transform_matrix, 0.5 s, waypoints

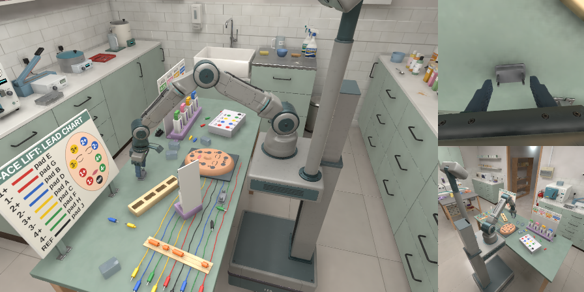R 664 228 43, 17 3 -98, -20 98 0, 61. Base. Camera 61 1022 831, 22 -78 -58, -96 -27 -1
matrix: -0.965 -0.197 0.173 0.664 -0.194 0.980 0.031 0.228 -0.176 -0.003 -0.984 0.043; gripper: 0.061
base: 0.000 0.000 0.000

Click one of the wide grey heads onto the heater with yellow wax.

matrix: -0.965 -0.194 0.175 0.663 -0.191 0.981 0.034 0.227 -0.179 -0.001 -0.984 0.019
